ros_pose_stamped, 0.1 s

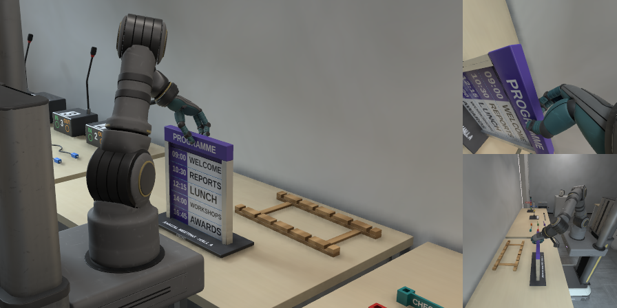R 431 232 255, -1 -52 -86, 100 -2 0, 19, tips 13 22 105, 20 53 105, 6 54 105. Base. Camera -556 -958 698, 65 70 -30, 74 -68 1
pose: {position: {x: 0.4313, y: 0.2321, z: 0.2545}, orientation: {x: 0.688, y: 0.674, z: -0.193, w: 0.186}}
gripper: {position: 0.0190}
thumb: {thumb_x: 0.0132, thumb_y: 0.0219, thumb_z: 0.1046}
index: {index_x: 0.0197, index_y: 0.0533, index_z: 0.1049}
middle: {middle_x: 0.0061, middle_y: 0.0536, middle_z: 0.1053}
base: {forward: 0.0000, left: 0.0000, turn_left: 0.000}

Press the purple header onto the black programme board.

pose: {position: {x: 0.4291, y: 0.2322, z: 0.2904}, orientation: {x: 0.689, y: 0.674, z: -0.192, w: 0.186}}
gripper: {position: 0.0184}
thumb: {thumb_x: 0.0125, thumb_y: 0.0237, thumb_z: 0.1041}
index: {index_x: 0.0197, index_y: 0.0548, index_z: 0.1049}
middle: {middle_x: 0.0065, middle_y: 0.0551, middle_z: 0.1053}
base: {forward: 0.0000, left: -0.0001, turn_left: 0.000}
